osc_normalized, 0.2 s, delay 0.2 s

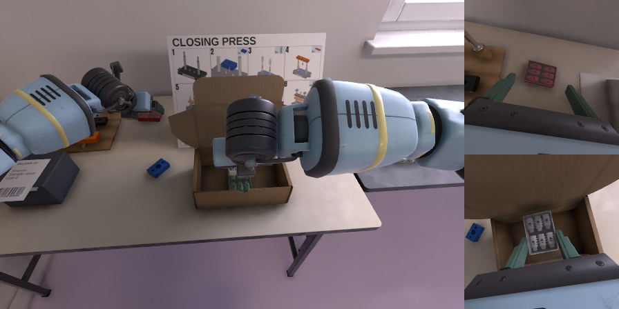R 547 -6 91, 49 5 -87, 10 -99 1, 55. L 789 301 56, 67 2 -74, 2 -100 -1, 101. Base. Camera 222 3 462, 69 2 -73, 3 -100 0

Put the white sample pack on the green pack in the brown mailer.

[0.016, 0.001, -0.114, 0.000, 0.000, 0.000, 0.18, 0.090, 0.007, -0.089, 0.001, 0.003, -0.005, -0.65, 0.000, 0.000, 0.000]
